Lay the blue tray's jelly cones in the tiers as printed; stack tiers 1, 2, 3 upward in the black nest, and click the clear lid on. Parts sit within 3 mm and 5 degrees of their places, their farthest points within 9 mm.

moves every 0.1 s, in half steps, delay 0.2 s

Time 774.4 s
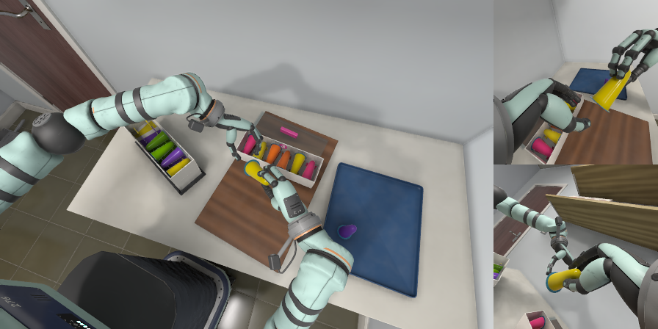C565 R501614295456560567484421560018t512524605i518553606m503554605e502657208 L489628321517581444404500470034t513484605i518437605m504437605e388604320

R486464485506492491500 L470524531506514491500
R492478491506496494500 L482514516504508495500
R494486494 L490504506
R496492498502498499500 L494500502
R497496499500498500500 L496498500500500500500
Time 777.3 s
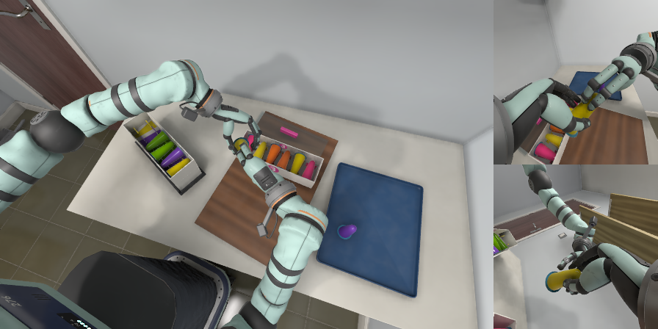C565 R492618311475560576448425542018t512524605i518553606m503554605e495658223 L491620318514580442404497473029t512481605i518439605m504439605e392597318

Lt500501500m500504500
Rt501507498i500495498m500498499 Lt500496499i500502500m500500499
Rt500502500i500498500m500499500 L496496498t501490497i500504498m500501499
R496494498t500499500i500501500m500501500 L496494498t501485496i500506498m500502499
Rt500499500i500502500m500502500 Lt501487497
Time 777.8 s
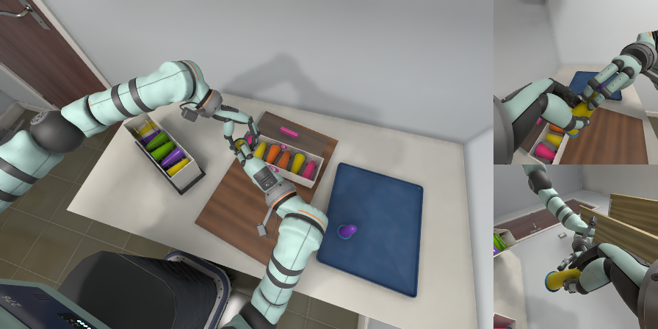C565 R492618311475560576448425542018t512523605i518553605m503554605e495658223 L491620318514580442404497473025t513480605i518443606m504442605e392597318

R497496499t500498500i500502500m500502500 Li500507498m500504499
Rt500498500i500503500m500503500
Rt500495500i500507500m500506500
R498492494t500493500i500509500m500508500
R501488487t501494500
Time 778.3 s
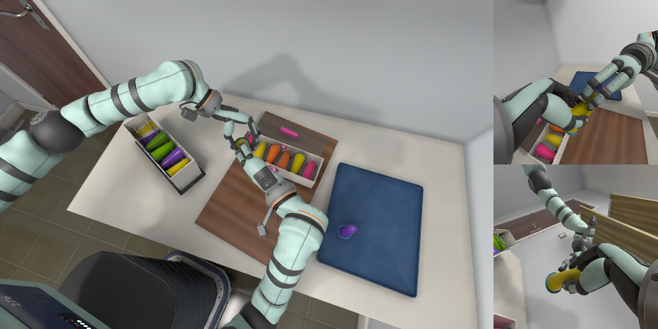C565 R492617311475560576448425542024t512521605i518556606m503557606e495658223 L491620318514580442404497473023t512478604i518443605m504441605e392597318

R506484477498500501500i499504500 L493498500
R514484470497502499500 L488500503503504501500
R524492468493504500500 L472504511507510503500
R536504467487506499500 L456508521510516505500
R545518471483508499500e525490469 L438514530514522507500
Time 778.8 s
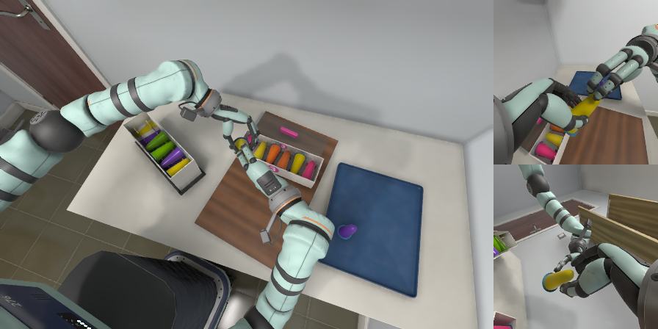C565 R495615306476561575449426544038t513514605i518565606m503564606e500657218 L489620319512581443403497475023t512478604i518443605m504441605e390597319

R550530475480512499500e522490472 L428518537516528511500
R553536478477512498500e523488469 L423518540519532511500
R557536478477512498500e525484469 L421520539519532511500
R556536476477512498500e522484472 L418520539519532511500
R554536477476512499500e523484476 L418520539519532511500
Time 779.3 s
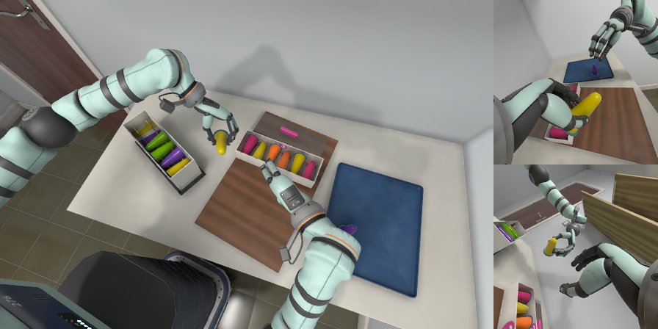C565 R510623298483574565453436561038t513514605i517565606m503564606e506653208 L471626329493589456400491498023t512478604i518443605m504441605e383598323

R555536479476512499500 L421520539519532511500
R555538479477512498500 L421522539519532511500e473496510
R557538478477514498500 L418522539519532511500e469496511
R557536478477514498500 L418522539519532511500e468500509
R555536479477512498500 L418522539519532511500
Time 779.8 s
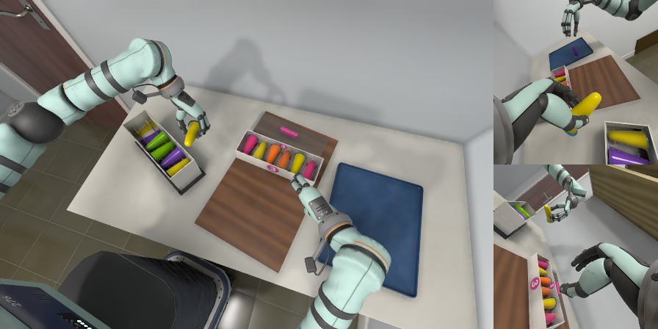C565 R526635292490587549461452578038t513514605i517565606m503564606e512649202 L449632340474594477405480524023t512478604i518443605m504441605e373598327

R555538479477512498500 L418522539519532511500
R557538478476512496500 L418522539519532511500
R557536478476512496500 L418522539519532511500
R555536479477512498500e513482509 L418522539519530511500
R555536479477512498500 L419522537519530511500
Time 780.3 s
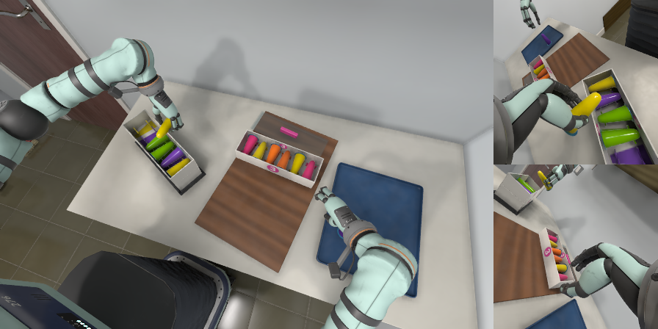C565 R543646285496596529470471591038t513514605i517565606m503564606e517643199 L427639352462592504419464546023t512478604i518443605m504441605e361600329

R555538479477514498500 L419522537518532510500
R555538479477512498500 L419522537516532511500
R550532482479510497500 L426520533516528511500
R541526483482510497500 L437516528515522509500
R527516487489508498500 L455510519510516505500
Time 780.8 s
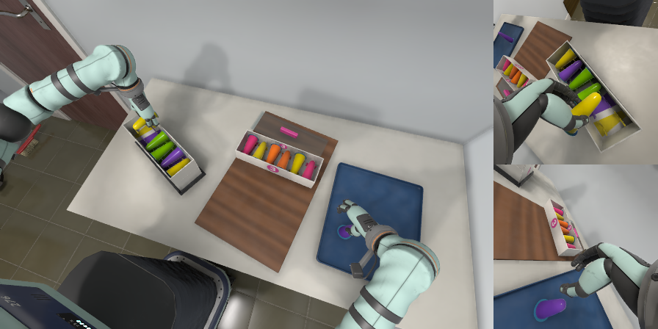C565 R559658279499600508480491598038t513514605i517565606m503564606e521637202 L405646364459585532439448560023t512478604i518443605m504441605e348603329

R515508493493504497500 L470506509507510503500
R507502496 L485502503504504502500
L494500502501502502500
L497498499
hold
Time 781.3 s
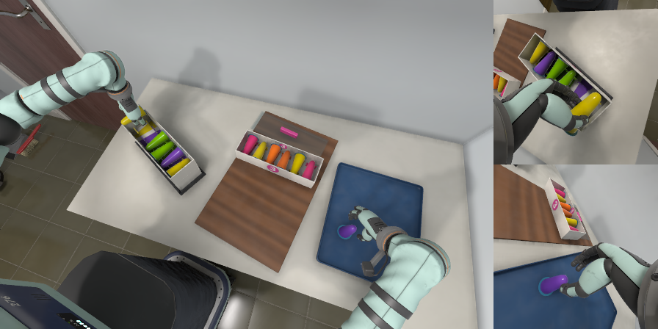C565 R565662277500600500485500599038t513514605i517565606m503564606e522635203 L397649368459581542448441562023t512478604i518443605m504441605e343605329

hold
R497506499t500505500i500496500m500496500 L499504498
R500516500t500506500i500494500m500494500 L500514500502502499500
R500528500t500503500i500496500m500497500 L498532501
R498536501t500506499i500496499m500498499 L498546501501502497500
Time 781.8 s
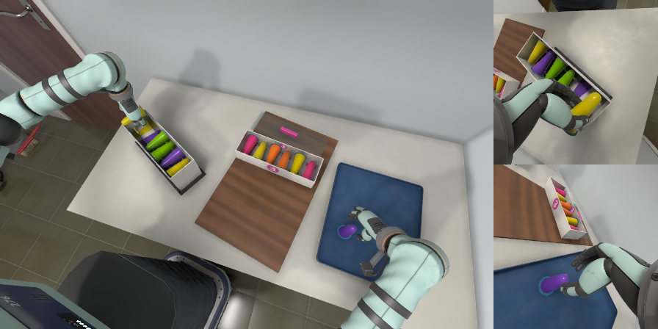C565 R565664277500600500485500599032t513517605i517562606m503561606e521636204 L397651369460581543449441562023t512478604i518443605m504441605e343606328

R497534499t500502500i500498500m500498500 L497552499501502497500
R499522498t500504499i500497499m500498499 L499546498
R499510498t500507498i500494499m500497499 L498532497
R497502499t500499500i501500500m500499500 L498520497
Ri500502501m500500501 L499508498
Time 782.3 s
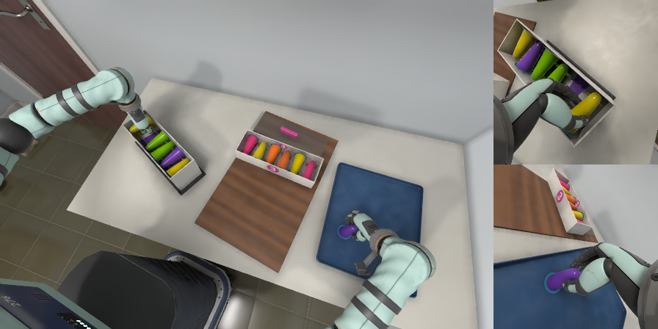C565 R566673277500600500485500599022t513523604i517556605m503558605e519639205 L397663369461581544449441563023t512478604i518443605m504441605e343613327

L497502499
hold
hold
Lt499506500i500496500m500496500
Lt499508500i500497500
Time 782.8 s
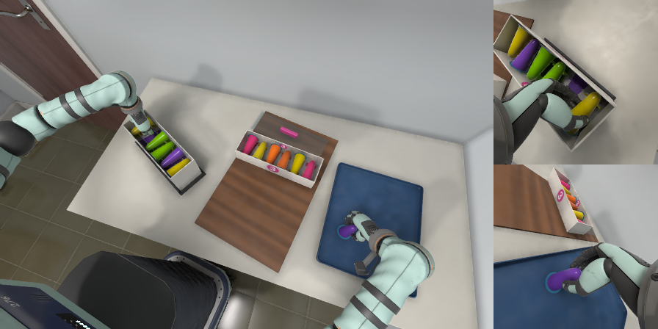C565 R565673277500600500485500599025t513521604i517558606m503558606e519639205 L397665369461581544448441562023t513478604i518443605m503442605e343614327

Lt499508500i499497499m500497499
Lt499506500i500496500m500496500
Lt500501500i500496501
Lt500498500i500497501m500498501
Lt500497500m500500501
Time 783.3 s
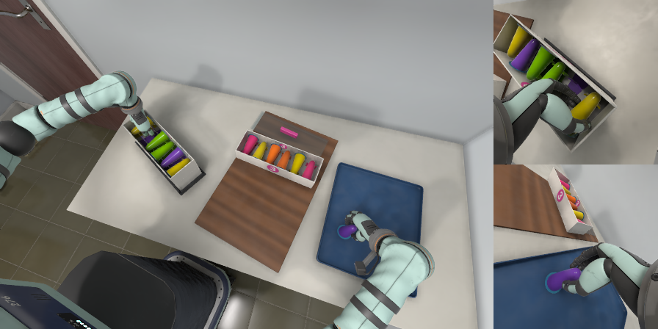C565 R565673277500600500485500599025t513521604i517558606m503558606e519639205 L397665369461581544448441563037t512486604i518437605m503436605e343614327

hold
hold
Lt500499500
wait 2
R496498498t500505500i500493500m500494500
hold
R499498498t500505500i500493499m500494499
Rt500502499i500497499m500499499
Rt500507498i500495498m500498499
Rt501512497i500493498m500497499
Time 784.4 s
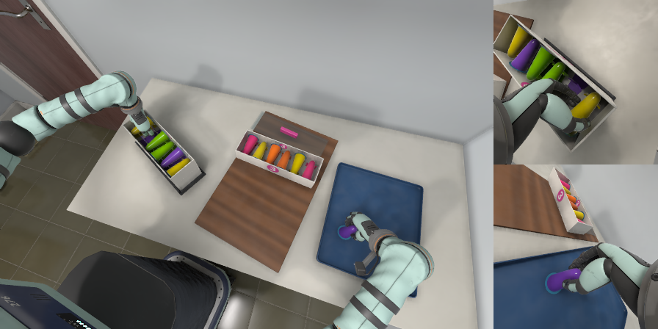C565 R565673277500600500485500599019t513522605i518553606m503554606e519639205 L397665369461581544448441563034t512484604i518437605m503437605e343614327

Rt502513496i500492497m500496498
hold
Rt501512497
R497496499
Ri499494498
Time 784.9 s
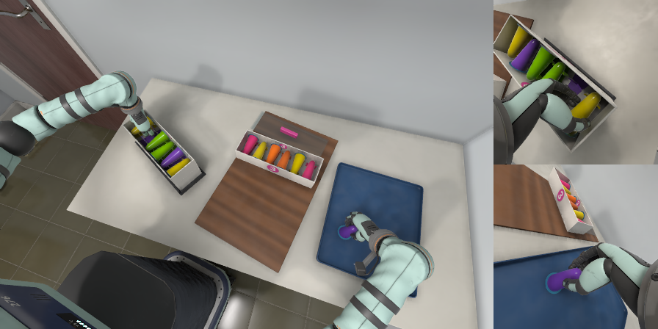C565 R566673277500600500485500599017t514524604i518553605m503554605e519639205 L397665369461581544449441563034t512484604i518437605m503437605e343614327

Rt500512497
hold
hold
hold
hold
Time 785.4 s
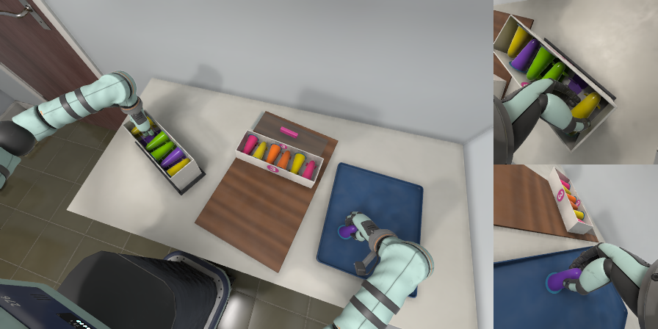C565 R565673277500600500485500599017t513524604i518554605m503554605e519639205 L397665369461581544448441563034t512484604i518437605m503437605e343614327

R497488499 L501490494
R496478500498500501500 L505480490
R487466506499500506500 L509458485
R475456513499500510500e505490516 L514440481501502497500
R461450525498500516500 L522436474501506494500
R448450534497500521500 L532440465501510490500
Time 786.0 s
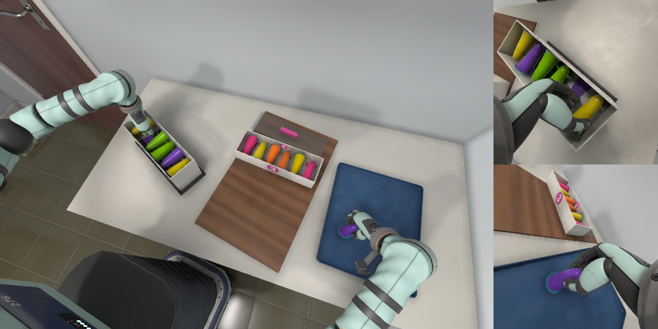C565 R564668278497600500485500599017t513524604i517554605m503554605e520637206 L399659367462581544449441563034t512484604i518437605m503437605e343610328

R439452539496500527500 L546454456499514484500
R434452545497500528500 L556466447499520479500
R432454546497500528500 L562476441499522477500
R432454546495500529500 L565480439500524474500
R432454546495500529500 L567484438500524474500e523532495
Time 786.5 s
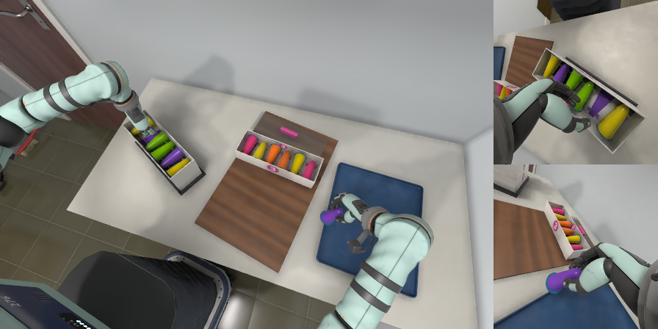C565 R548656289476597496485500599017t513524604i517554605m503554605e522633213 L412646356479585549450448569034t512484604i518437605m503437605e344607328

R431454544497500528500 L569484437500524474500
R431454544498500530500 L569482437500524474500
R432456546498500530500 L567482438500524474500
R432456546497500528500e485496547 L567484438500524474500
R431456544495502529500 L567484438500526474500
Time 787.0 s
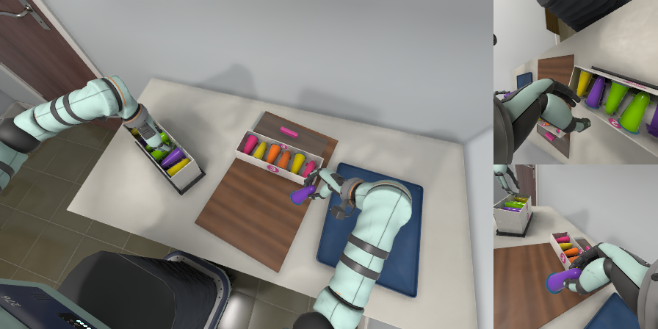C565 R529644302450586492485500599017t513524604i517554605m503554605e521629223 L432642338512586550456459580034t512484604i518437605m503437605e352615327

R431456544495502529500 L567484438500526474500
R431456544497500528500 L567482438502524473500
R431456544498500530500 L567484438502524473500e549540476
R431458544498500530500 L566484441500524474500e551540472
R438462540497500525500 L561486447499522477500
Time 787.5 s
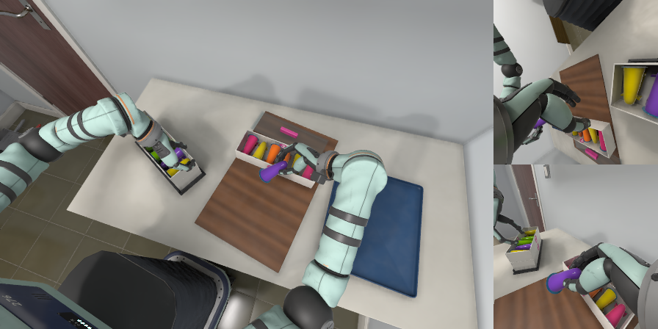C565 R510632314429569489485500599017t513524604i517554605m503554605e517627235 L453638321543579544467468589034t512484604i518437605m503437605e364623323

R448466534497502521500 L549488454501518480500
R462476522498502516500 L533490467500512486500
R474486512499500510500 L519494478499508491500
R487490506 L508496490501504494500
hold
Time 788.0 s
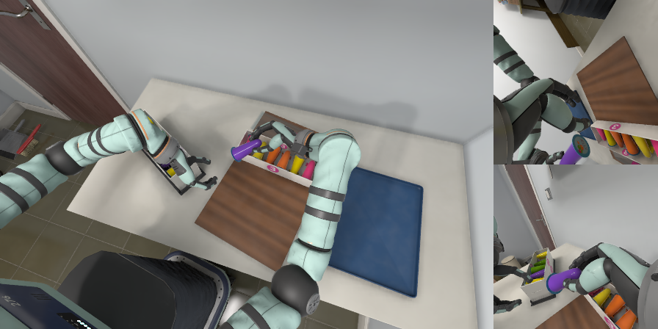C565 R496624324416553487485500599017t513524604i517554605m503554605e513627242 L468636309563569535477473594034t512484604i518437605m503437605e373629318

L499496498
hold
hold
hold
R492498491502498499500 L499490498497498499500t501502500i500498500m500499500
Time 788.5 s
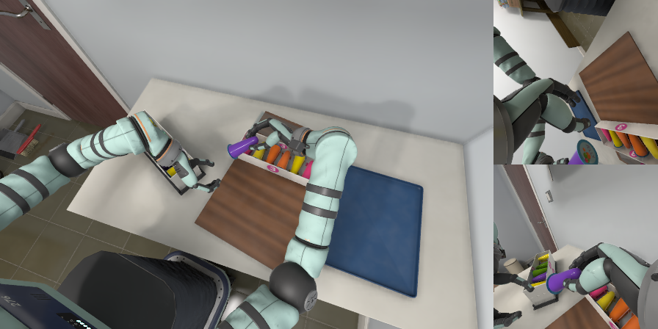C565 R495623324416552487485500599017t513524604i517554605m503554605e512626242 L469635308564568535478473594034t512484604i518437605m503437605e373629318

R485498481504496495500 L505482497493496497500
R477500465510492489500 L515470493489492498500i500499500
R469502451514488484500 L525462491486486497500
R469502451511486484500e503524475 L532468494485486495500t500501500
R473500458510488486500 L535478499485488495500
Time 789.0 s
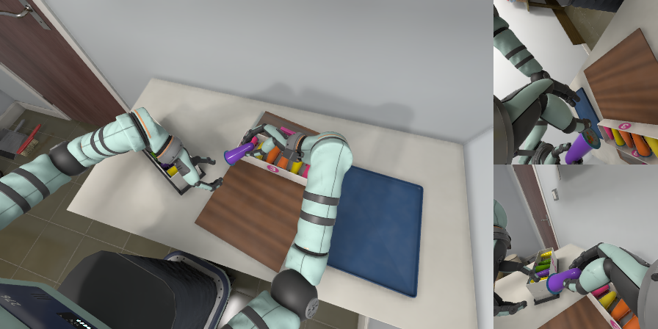C565 R491624318421560486479495598017t513524604i517554605m503554605e514631237 L472630308563570534471481594037t513485604i518435605m503436605e376626318

R480500472506492491500 L528492503491492497500
R488498484504494495500 L519500504496496498500
L509502503
L501500502
R496496498 L498500501
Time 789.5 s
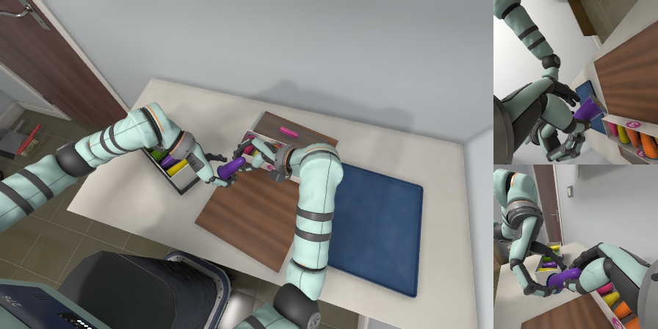C565 R487625311427566485472491596017t513524604i517554605m503554605e514634233 L480629308562571532465489593038t513486604i518435605m503436605e382625316

L497498499
hold
hold
Lt500497500i500502500m500503500
L498498501t500495500i500505500m500505500
Lt500495500m500505500
